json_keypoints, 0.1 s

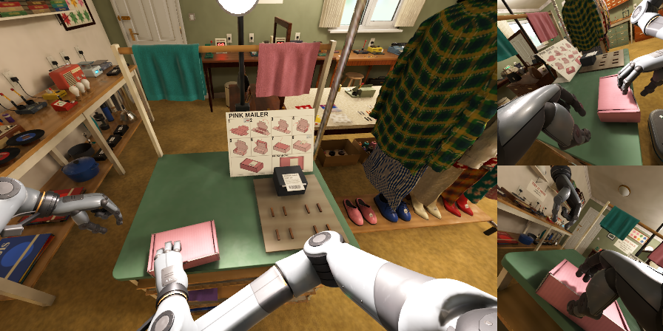R 352 202 873, 43 18 -88, 86 22 47, 47, tips 17 15 124, 26 79 125, 6 79 125, -15 79 121. L 453 372 954, -14 -23 -96, -62 78 -9, 14, tips 17 -25 124, 25 -67 125, 6 -44 75, -13 -40 67. Base. Head -6 43. Camera 132 -8 1454, 73 -7 -68, -10 -100 0
{"right": {"points": [299.5, 180.7, 979.2, 322.9, 194.6, 857.5, 380.6, 209.6, 889.0], "thumb": [16.7, 14.9, 123.7], "index": [26.4, 78.8, 125.1], "middle": [5.6, 78.9, 124.7], "ring": [-15.5, 79.0, 121.0]}, "left": {"points": [470.1, 399.5, 1069.3, 442.3, 384.8, 952.2, 463.4, 358.7, 955.4], "thumb": [16.6, -25.4, 123.6], "index": [25.3, -67.3, 125.1], "middle": [5.6, -44.0, 74.9], "ring": [-13.1, -40.3, 66.9]}, "base": [0.0, 0.0, 0.000], "head": [-0.099, 0.750]}

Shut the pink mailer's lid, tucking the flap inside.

{"right": {"points": [300.4, 178.9, 968.1, 328.0, 194.6, 847.5, 384.5, 209.7, 881.3], "thumb": [16.3, 14.9, 123.7], "index": [26.6, 78.6, 125.0], "middle": [5.6, 78.7, 124.7], "ring": [-15.8, 79.1, 121.1]}, "left": {"points": [470.4, 399.5, 1068.9, 442.6, 384.8, 951.8, 463.7, 358.5, 955.0], "thumb": [16.8, -25.1, 124.1], "index": [25.1, -67.6, 124.5], "middle": [5.6, -43.9, 74.8], "ring": [-13.1, -40.5, 67.3]}, "base": [0.1, 0.0, -0.001], "head": [-0.097, 0.750]}
